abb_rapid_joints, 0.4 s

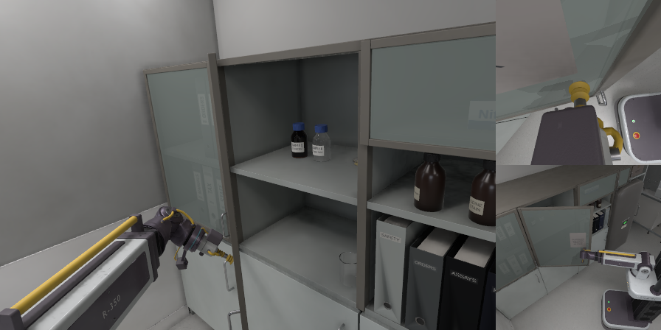R joints 7 86 9 13 -54 -83 82, 540 -218 1037, -3 -80 -60, -99 -5 11, 40. Torso joints 692. Camera -153 -324 1504, 95 6 -30, 3 -99 -9
MoveAbsJ [7.3,85.5,8.7,12.9,-53.6,-83.2,82.4], vmax, fine, tool0;
g_MoveTo 40.0;
Set_torso [691.5];

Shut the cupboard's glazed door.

MoveAbsJ [18.5,85.9,27.0,31.0,-53.0,-71.1,79.3], vmax, fine, tool0;
